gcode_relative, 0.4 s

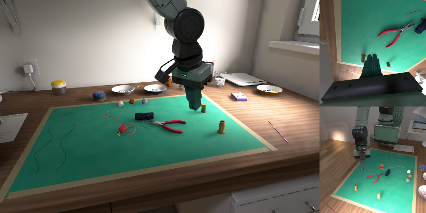R 639 -2 101, 25 15 -96, -52 85 0, 2. Camera 411 -501 327, 22 89 -40, 97 -24 -1

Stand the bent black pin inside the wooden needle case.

G91 G1 X55.1 Y-14.7 Z-11.4 A9.3 B-14.8 C-1.1 S0.0
